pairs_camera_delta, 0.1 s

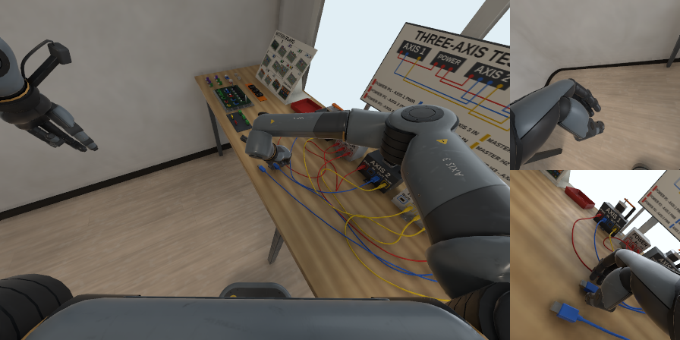R 90 -22 708, 2 58 81, 81 -49 32, 25, tips 17 27 123, 25 68 124, 6 68 124, -13 40 67. L -397 -62 401, 25 61 75, 88 18 -44, 19, tips 17 -29 123, 25 -65 124, 6 -65 124, -13 -40 67. Base. Camera 557, 0 -62 -78

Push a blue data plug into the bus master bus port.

R: position x=+2 y=+2 z=+0 rotation rx=-0.1 ry=+0.2 rz=-0.2 grip=-6 thumb thumb_x=+0 thumb_y=+4 thumb_z=+0 index index_x=+0 index_y=-4 index_z=+0 middle middle_x=+0 middle_y=-4 middle_z=+0 ring ring_x=+0 ring_y=+0 ring_z=+0 | L: position x=+0 y=-1 z=+1 grip=-1 thumb thumb_x=+0 thumb_y=+0 thumb_z=+0 index index_x=+0 index_y=+0 index_z=+0 middle middle_x=+0 middle_y=-1 middle_z=+1 ring ring_x=+0 ring_y=+0 ring_z=-1 | base forward=+0 left=+0 turn_left=+0.0
